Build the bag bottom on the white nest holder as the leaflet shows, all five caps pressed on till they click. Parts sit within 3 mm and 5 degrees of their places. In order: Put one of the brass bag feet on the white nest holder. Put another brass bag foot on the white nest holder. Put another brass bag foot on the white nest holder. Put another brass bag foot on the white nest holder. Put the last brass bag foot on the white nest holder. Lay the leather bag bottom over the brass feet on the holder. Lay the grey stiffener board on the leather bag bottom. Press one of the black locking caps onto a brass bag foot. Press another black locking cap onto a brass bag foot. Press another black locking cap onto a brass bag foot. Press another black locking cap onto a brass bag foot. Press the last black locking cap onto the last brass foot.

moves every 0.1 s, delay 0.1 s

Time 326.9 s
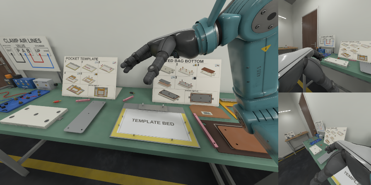C529 R498512306427555460453503588096t515488623i521606624m504606625e588545305 L375555249532559574570538439096t515512623i521394624m504394625e407600183 E493529

hold
Lm500502500
Li498500500m500519499
Li496500500m500544485
Li495500500m501555462
Lm502542456
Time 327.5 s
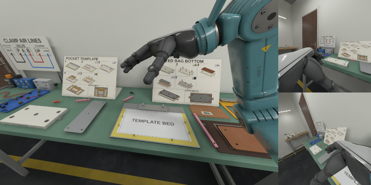C529 R498512306427555460453503588096t515488623i521606624m504606625e588545305 L375555249532559574570538440086t515512623i518395624m504427618e407600183 E493529

Li498500500m502518468
Lm501504487
Lm500501494
Lm500500495
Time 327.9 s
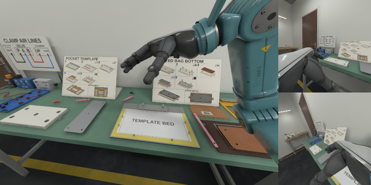C529 R498512306427555460453503588096t515488623i521606624m504606625e588545305 L375555249532559574570538440072t515512623i516395624m506456578e407600183 E493529

R500498499 L500498500m500500496
R500492498e502490496 L500492499e502491492
R500484498e504482493 L500485498e504482487
R501477497501500500500e504476490 L501479498501500500500e503476486
